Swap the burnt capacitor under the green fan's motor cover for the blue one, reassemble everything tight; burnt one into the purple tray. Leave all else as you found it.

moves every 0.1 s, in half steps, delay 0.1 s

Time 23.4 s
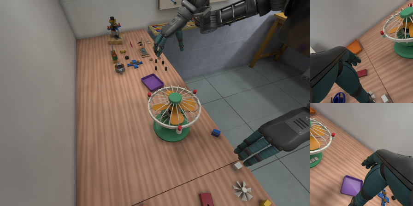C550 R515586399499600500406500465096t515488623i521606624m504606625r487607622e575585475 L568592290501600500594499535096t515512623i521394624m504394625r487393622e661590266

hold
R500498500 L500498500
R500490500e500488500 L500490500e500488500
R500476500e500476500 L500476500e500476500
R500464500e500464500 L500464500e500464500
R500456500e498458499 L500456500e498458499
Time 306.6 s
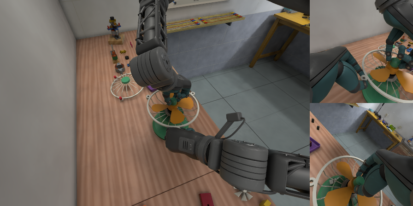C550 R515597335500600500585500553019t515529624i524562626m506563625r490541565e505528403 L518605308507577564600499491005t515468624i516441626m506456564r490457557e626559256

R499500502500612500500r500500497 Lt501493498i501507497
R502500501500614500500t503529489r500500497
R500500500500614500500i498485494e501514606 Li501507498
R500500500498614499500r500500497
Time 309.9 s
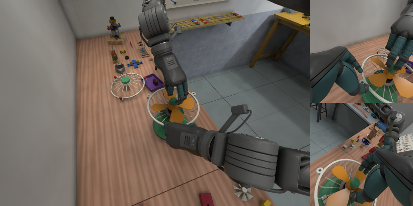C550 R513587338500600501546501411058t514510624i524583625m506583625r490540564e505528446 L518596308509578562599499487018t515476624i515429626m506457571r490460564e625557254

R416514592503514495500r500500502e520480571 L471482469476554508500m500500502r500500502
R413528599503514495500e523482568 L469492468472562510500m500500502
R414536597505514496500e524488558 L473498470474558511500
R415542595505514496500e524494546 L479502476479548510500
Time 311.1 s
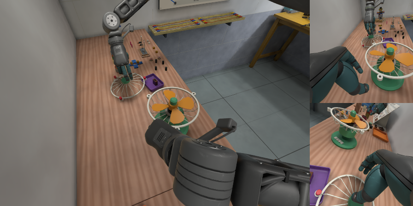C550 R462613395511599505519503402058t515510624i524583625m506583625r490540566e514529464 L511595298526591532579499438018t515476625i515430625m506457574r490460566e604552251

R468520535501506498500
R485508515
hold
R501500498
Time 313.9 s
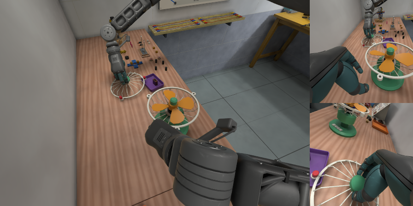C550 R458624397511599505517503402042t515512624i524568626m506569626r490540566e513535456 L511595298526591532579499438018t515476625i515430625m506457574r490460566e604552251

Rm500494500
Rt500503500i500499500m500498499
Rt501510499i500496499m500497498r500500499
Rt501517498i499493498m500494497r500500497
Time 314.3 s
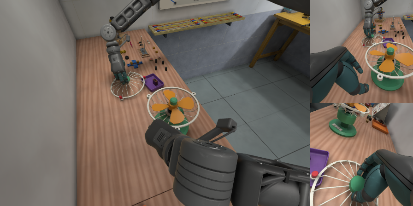C550 R458624397511599505517503402041t515511624i524568625m506568625r490540566e513534457 L511595298526591532579499438018t515476625i515430625m506457574r490460566e604552251

Rt501520497i499493498m500492497
Rr500500497
R501492498i499493499m500491498r500500497
R501478498
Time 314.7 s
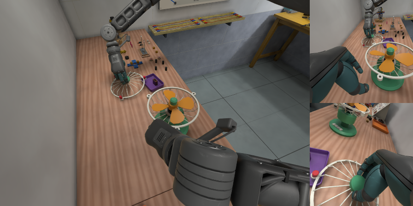C550 R458624397511599505517503402039t515513624i523567625m506568625r490540563e513534457 L511595298526591532579499438018t515476625i515430625m506457574r490460566e604552251

R500458500i499492498r500500497
R498440499
R511422488r500501497
R531408466499496502500e502456539
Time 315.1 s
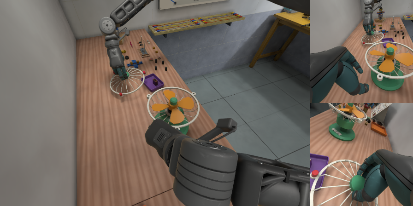C550 R459613396511599506517504402039t515514624i524567625m507568626r490540559e513529462 L511595298526591532579499438018t515476625i515430625m506457574r490460566e604552251

R546400450499494502500e503454538
R553400442499494502500r500501498e502458530
R557402437497494501500e501466523
R561406435496492503500e499470515
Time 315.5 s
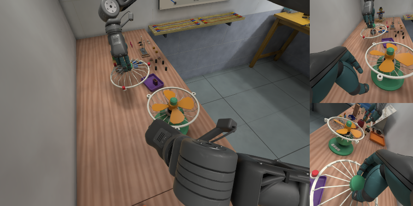C550 R468595386508600505521503402039t515514624i524567625m507568626r490542557e514522468 L511595298526591532579499438018t515476625i515430625m506457574r490460566e604552251

R569420428496492503500r499501499
R575438420498492504500
R583456410498490504500
R584466406496488503500
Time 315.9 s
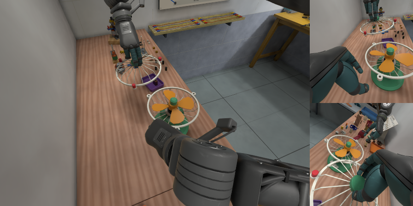C550 R484579368505600504527502404039t515514624i524567625m507568626r489543555e512518468 L511595298526591532579499438018t515476625i515430625m506457574r490460566e604552251

R588480404495490504500e476508456
R588488404495490504500e473510448
R590496405495490504500e473516439
R589500406498490504500e473520430
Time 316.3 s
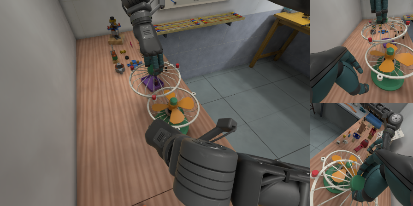C550 R503576348502600501534501406039t515514624i524567625m507568626r489543555e507520457 L511595298526591532579499438018t515476625i515430625m506457574r490460566e604552251

R579516417498490504500
R559536434496492503500
R535554462
R515556485
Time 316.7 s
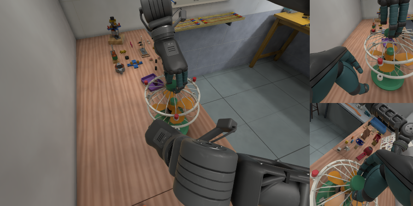C550 R515580335500600500539500408039t515514624i524567625m507568626r489543555e504525447 L511595298526591532579499438018t515476625i515430625m506457574r490460566e604552251

R503542499
hold
hold
hold
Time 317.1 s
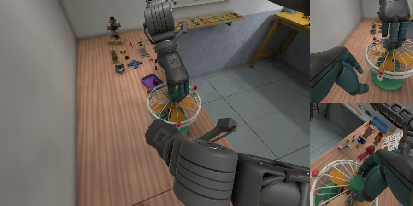C550 R516587334500600500539500408039t515514624i524567625m507568626r489543555e505529445 L511595298526591532579499438018t515476625i515430625m506457574r490460566e604552251

R499504497496500503500
R500508496493502505500
R501510498
R500508500
R499506497
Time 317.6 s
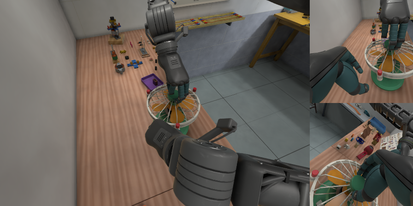C550 R516589334498600496538498408039t515514624i524567625m507568626r489543555e506530446 L511595298526591532579499438018t515476625i515430625m506457574r490460566e604552251

R502502496
R504500500
R503500504
R500502504
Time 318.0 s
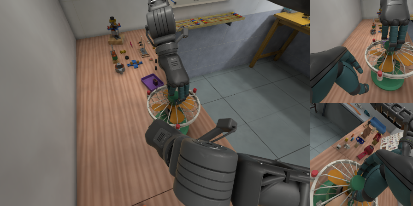C550 R516589333498600496538498408039t515514624i524567625m507568626r489543555e506530445 L511595298526591532579499438018t515476625i515430625m506457574r490460566e604552251

R496500503
R496500500
R495500497
R499502497
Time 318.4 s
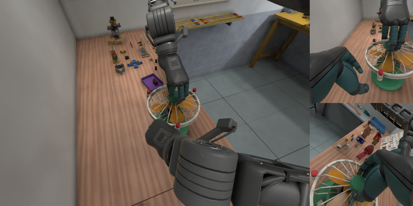C550 R516590334498600496538498408039t515514624i524567625m507568626r489543555e506530446 L511595298526591532579499438018t515476625i515430625m506457574r490460566e604552251

R503504499
R502506501
R500506500
R500504500
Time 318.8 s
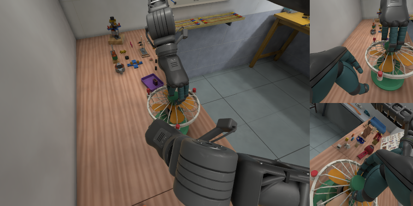C550 R516590334498600496538498408039t515514624i524567625m507568626r489543555e506530445 L511595298526591532579499438018t515476625i515430625m506457574r490460566e604552251

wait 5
R500502500
hold
hold
R500490500
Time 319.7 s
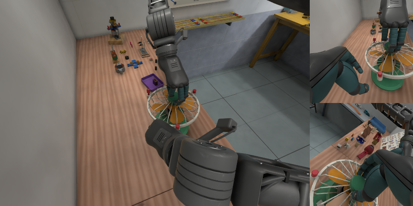C550 R516591334498600496538497408039t515513624i524567625m507568626r489543555e506531446 L511595298526591532579499438018t515476625i515430625m506457574r490460566e604552251

R500478500
R500480500
R500490500t501518498i500493498m499490496
hold
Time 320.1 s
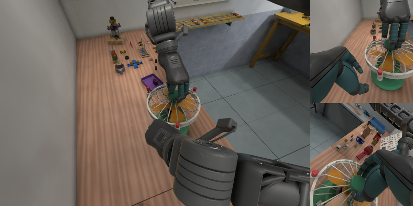C550 R516588334497600496538498408039t515514624i524567625m507568626r489543555e506530446 L511595298526591532579499438018t515476625i515430625m506457574r490460566e604552251

hold
hold
hold
R501476498t501517498i499494499m500492497
R501454498499500497500t501516498i499495499e490478502
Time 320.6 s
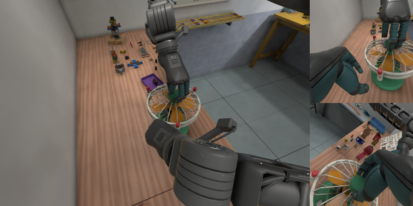C550 R516588334498600496538498408039t515513624i524566625m506567625r489543555e506529446 L511595298526591532579499438018t515476625i515430625m506457574r490460566e604552251

R496446500494500481500t501515498
R492456503495500466500
R494474499519500467500
R498490490545496483500t501514499m499493498
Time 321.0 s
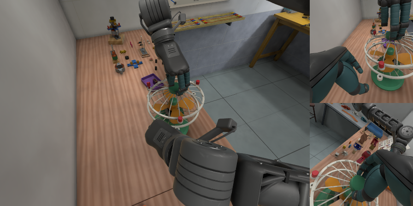C550 R516578334513599495537491408039t515513624i524567625m506568625r489543555e504526445 L511595298526591532579499438018t515476625i515430625m506457574r490460566e604552251

R505498487549496519500
R508500493533494553500
R512502504498494569500
R510500507465492563500e505486552
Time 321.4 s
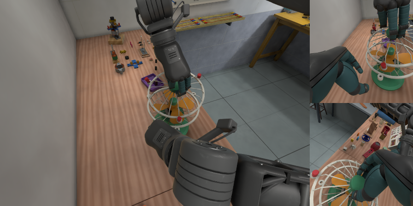C550 R516577333494597522538523410039t515513625i524567625m506568626r489543555e499519433 L511595298526591532579499438018t515476625i515430625m506457574r490460566e604552251

R507500513438492533500e528512607
R503498513428490501500e545522627
R496502512444492473500
R490500506467494456500e529516553
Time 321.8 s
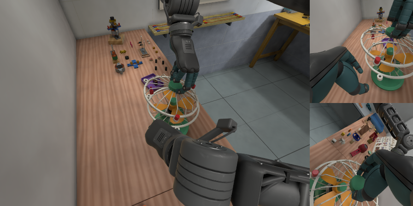C550 R517577334475596486540497408039t515513625i524567625m506568626r489543555e504521450 L511595298526591532579499438018t515476625i515430625m506457574r490460566e604552251

R485498499485496447500e525538517
R487500495512496443500e506540476
R493500492539492446500e477514432
R497496485561492469500e452474396
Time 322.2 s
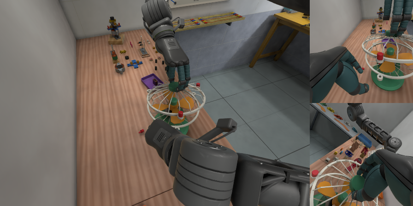C550 R516578334509596475536474411039t515513625i524567625m506568626r489543555e508527455 L511595298526591532579499438018t515476625i515430625m506457574r490460566e604552251

R501494485571492503500e448444387
R507498490559494542500t500513498
R511500497533494567500
R512502504495494571500
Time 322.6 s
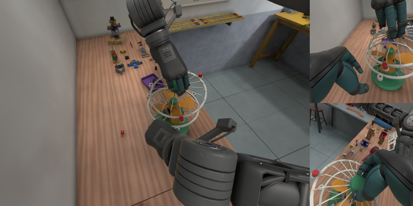C550 R516577333505598521539518410039t515513625i524567625m506568626r489543555e498515432 L511595298526591532579499438018t515476625i515430625m506457574r490460566e604552251

R510500507463492555500
R505498512448494514500
R497502510451494477500
R490522502478498464500e516516540
